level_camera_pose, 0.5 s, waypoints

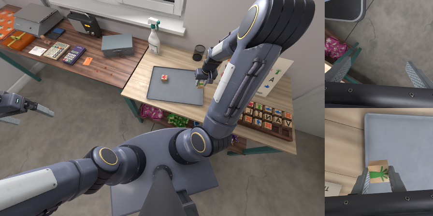R 243 623 443, 0 100 0, -100 0 1, 36. L -478 415 146, 0 100 0, -97 0 -25, 110. Base. Head -14 66. Camera 709, 0 91 41, 100 0 0
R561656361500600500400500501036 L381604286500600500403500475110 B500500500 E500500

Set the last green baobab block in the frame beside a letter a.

R593656340500600500417499555029
